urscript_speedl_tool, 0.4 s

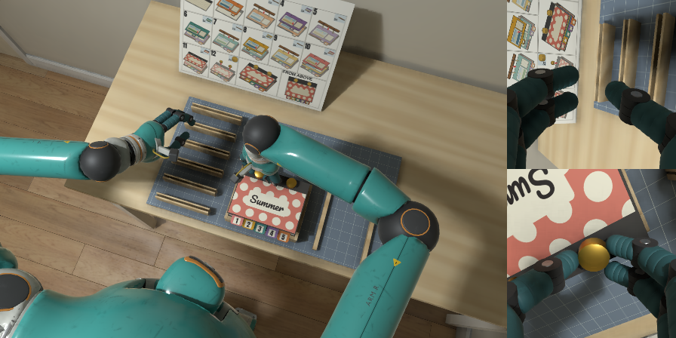R 15 935 289, 1 100 0, -72 0 69, 20, tips 0 -18 145, 12 19 146, -12 17 146. L -160 863 371, 53 64 56, -19 73 -66, 20, tips 0 19 146, 12 -18 147, -12 -18 147. Base. Camera 1839, 0 95 30, 100 0 0

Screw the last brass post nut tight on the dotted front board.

speedl(in_tool([0.001, 0.001, 0.002, 0.01, 0.00, 1.09]), a=5) # right
rq_move(218) # right
set_thumb([0.000, -0.009, 0.000]) # right
set_index([0.000, 0.011, 0.000]) # right
set_middle([0.000, -0.012, 0.000]) # right
speedl(in_tool([0.000, 0.000, 0.000, 0.00, 0.00, 0.00]), a=5) # left
rq_move(214) # left
set_thumb([0.000, 0.000, 0.000]) # left
set_index([0.000, 0.000, 0.000]) # left
set_middle([0.000, 0.000, 0.000]) # left
set_base([0.000, 0.000, 0.000])
